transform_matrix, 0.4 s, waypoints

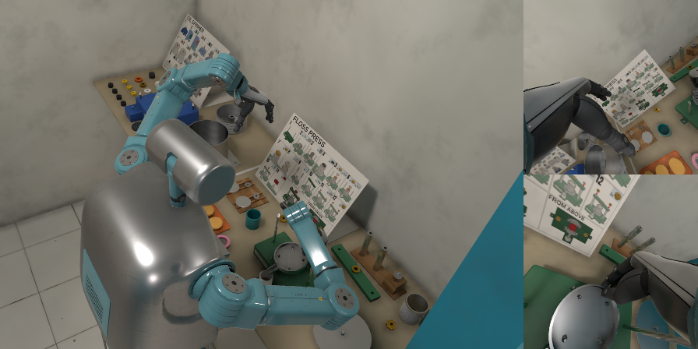R 503 -84 90, -16 6 -99, 93 -32 -17, 0, tips 15 41 124, 23 53 125, 5 53 125. L 441 192 442, -1 0 -100, -100 0 1, 96, tips 15 12 123, 23 -106 124, 6 -106 125. Base. Camera -225 -693 1264, 46 57 -68, 82 -56 10
right matrix: 0.328 0.932 -0.155 0.503 0.945 -0.322 0.063 -0.084 0.009 -0.168 -0.986 0.090; gripper: 0.000; thumb: 0.015 0.041 0.124; index: 0.023 0.053 0.125; middle: 0.005 0.053 0.125
left matrix: -0.001 -1.000 -0.012 0.441 -1.000 0.001 -0.002 0.192 0.002 0.012 -1.000 0.442; gripper: 0.096; thumb: 0.015 0.012 0.123; index: 0.023 -0.106 0.124; middle: 0.006 -0.106 0.125
base: 0.000 0.000 0.000

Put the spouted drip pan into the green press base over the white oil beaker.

right matrix: 0.312 0.934 -0.173 0.503 0.950 -0.304 0.070 -0.084 0.013 -0.186 -0.982 0.071; thumb: 0.018 0.068 0.111; index: 0.020 0.040 0.120; middle: 0.005 0.042 0.119
left matrix: -0.001 -1.000 -0.012 0.441 -1.000 0.001 -0.002 0.192 0.002 0.012 -1.000 0.443
